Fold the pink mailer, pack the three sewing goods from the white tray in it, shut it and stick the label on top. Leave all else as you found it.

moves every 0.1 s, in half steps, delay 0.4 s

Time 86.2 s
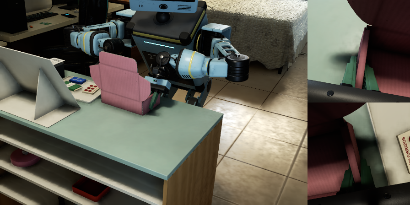C526 R459675631496600492414500551009e409627689 L501673597469575441414504551011e590627602

L502480499499498498500
L504486502512500492500
L507498507524500486500
L507506510529500483500
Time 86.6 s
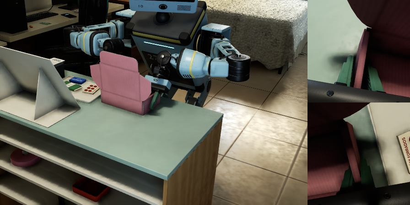C526 R459675631496600492414501550009e409627689 L501672597467575442413499549022e591626602

L508506512529500483500e488484501
L508504512529500483500
L508502512529500483500
L508504512529498483500
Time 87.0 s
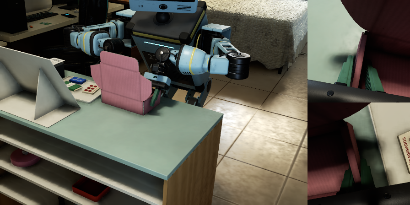C526 R460675631496600492413501550009e409627689 L502669598471581449413500549022e591624602

R500500500500500500513 L508502512529498483500
L509502513531500482500
L506502513528500484500
L504502507518500491500
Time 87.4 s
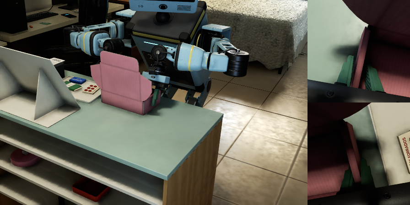C526 R460675631496600492413501550009e409627689 L503670601482593468413500549022e588622602

L502500503
hold
L500500500
hold
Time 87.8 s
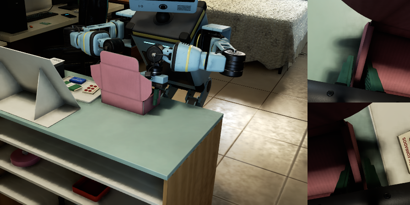C526 R460675631496600492413501550022e409627689 L505670603494599489413500549022e584622601

hold
R499466498 L500476500
R499432498501500502500e507460496 L500450500
R500422500e508452497 L500436500e498464504
R501438502501500502478 L500442500500500500478
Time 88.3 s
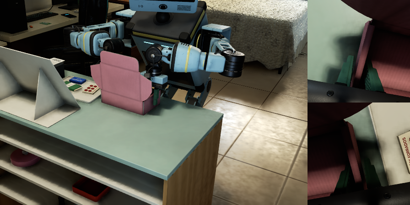C526 R460675631496600492413501550022e409627689 L505670604496600492413500549022e584622601

R502464499500500500500 L497464499
hold
R502504499 L499502498
R500508500 L500508500
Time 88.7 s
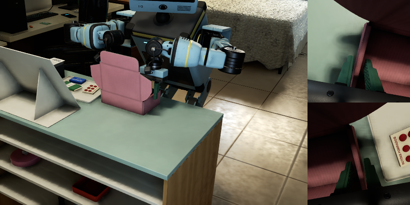C526 R459664630495600493413500550022e410620688 L505662604495600492413500549022e584618602

R500518500 L500518500
R500528500 L500528500
R500530500 L500530500
R498536501 L500534500
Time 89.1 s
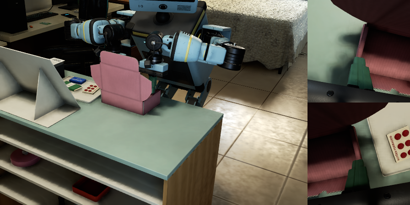C526 R460660630496600493413500550000e410618688 L505657604495600492413500549000e583616602

R498536501 L502534499
L502534499502500496500
hold
hold
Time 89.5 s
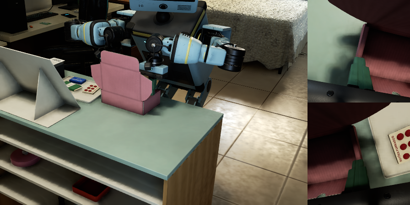C526 R460662630495600492413500550000e410620688 L504660604495600492413499549000e584617602

hold
R493500514 L505498497502504499500
R488468532 L508466497502508503500
R477454549500494500500e471472539 L509452496501518512500e533482502
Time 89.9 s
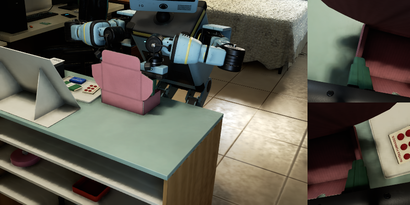C526 R460662630496599491414501550000e410620688 L504660604495599491413500549000e583617602

R471460558500486500510 L510458501501528519510
R463484542503476501500 L512470499502532521507
R458498520503468501514 L511476498502532521500
R458502509503462501500 L509476496502532521500
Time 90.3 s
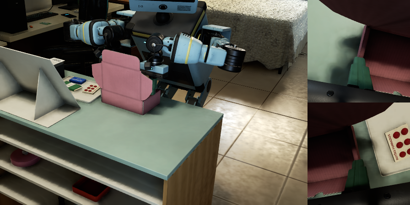C526 R459661632495600493413500550000e408619690 L505659604495600492414499550000e585617602

R458502509503462501507 L511474498502532521505
R457504512506462501500 L510474501502532521500
R457504512504462502507 L510474501502532521500
R456504510503462501500 L509476499499532517500
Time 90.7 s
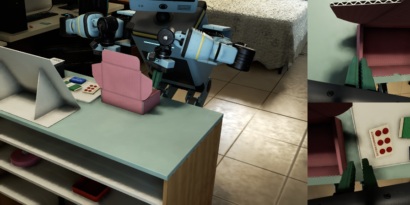C526 R452655642496600492408500538015e401617699 L507650603480598495426488567004e594617603

R456504510503462501506 L504478495495532518506
R456504510503462501500 L500480493492532517500
R458504509503462501507 L496482491489532517500
R456504510503464501500e487500528 L495482489487532516500e512502504
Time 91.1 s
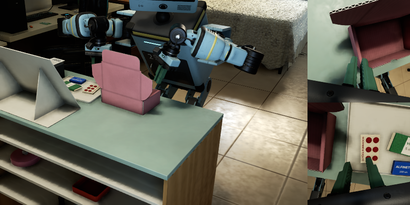C526 R443655644498600494401498510029e397620705 L510644603464593502447478582008e603620605

R457504512503462501507 L493482490487532516505
R457502512503462501500 L494482492487532516500
R456504510503462501506 L493482490487532516500
R456506510501462502500 L495482489487532516500
